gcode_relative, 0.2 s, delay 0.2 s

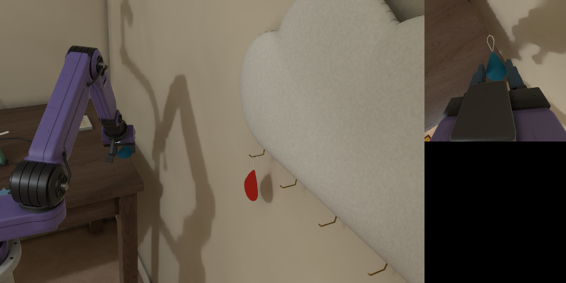R 422 448 112, 30 48 -82, 92 -38 11, 47. Camera 106 -676 847, 43 75 -51, 89 -45 8

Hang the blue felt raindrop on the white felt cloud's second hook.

G91 G1 X0.5 Y-42.3 Z20.1 A4.5 B-3.7 C0.3 S44.6
